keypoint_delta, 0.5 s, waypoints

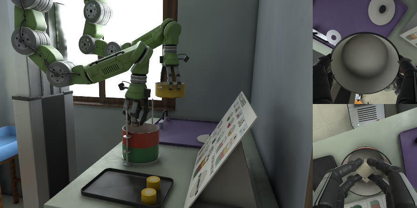R -78 239 890, -8 100 5, 52 0 85, 9, tips 19 -12 146, 18 12 146, -18 12 146, -18 -13 146. L 63 126 1115, 0 100 0, 24 0 -97, 126, tips 19 74 146, 18 -73 146, -18 -72 146, -18 73 146. Base. Camera 384, 0 19 98, 100 -1 0

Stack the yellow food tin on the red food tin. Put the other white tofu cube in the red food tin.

R500550500502501508493501493t499503499i500497499m500497499r500503499 L503501500497500510502500489t499468506i501551504m501551504r501449504 B500500500
